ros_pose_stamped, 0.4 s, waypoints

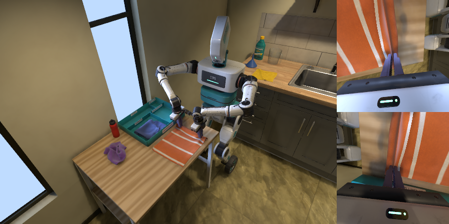R 429 -101 41, -19 0 -98, 98 -1 -19, 4. L 429 89 39, -19 0 -98, -98 0 19, 8. Base. Camera 1356 675 1132, -56 -55 -62, -65 75 -7
right_pose: {position: {x: 0.4295, y: -0.1013, z: 0.0405}, orientation: {x: -0.707, y: -0.701, z: 0.067, w: 0.065}}
right_gripper: {position: 0.0043}
left_pose: {position: {x: 0.4286, y: 0.0895, z: 0.0392}, orientation: {x: 0.704, y: -0.704, z: -0.069, w: 0.068}}
left_gripper: {position: 0.0077}
base: {forward: 0.0000, left: 0.0000, turn_left: 0.000}

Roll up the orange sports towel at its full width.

right_pose: {position: {x: 0.4163, y: -0.1019, z: 0.0566}, orientation: {x: -0.692, y: -0.691, z: 0.149, w: 0.145}}
right_gripper: {position: 0.0000}
left_pose: {position: {x: 0.4153, y: 0.0902, z: 0.0559}, orientation: {x: 0.691, y: -0.692, z: -0.145, w: 0.147}}
left_gripper: {position: 0.0054}
